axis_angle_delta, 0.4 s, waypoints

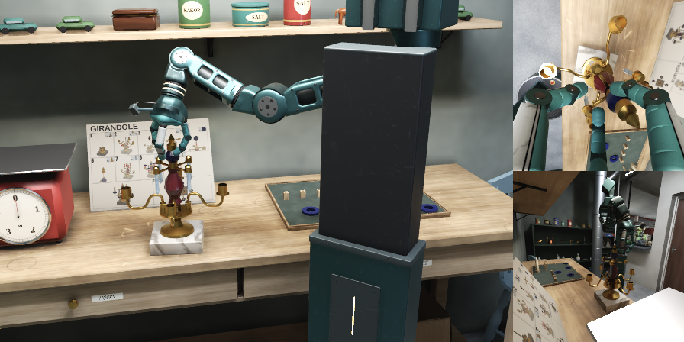R -112 585 302, 4 23 -97, 93 33 12, 35, tips 0 -25 152, 23 13 153, -23 13 153. Base. Camera -1200 -399 761, 79 51 -34, 53 -85 -1

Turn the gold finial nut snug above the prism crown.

position: 4.0 1.4 3.5; rotation: -0.06 0.06 1.00 10.5; gripper: 3.6; thumb: 0.0 -0.1 0.0; index: 0.0 0.0 0.0; middle: 0.0 0.1 0.0
base: 0.0 0.0 0.0
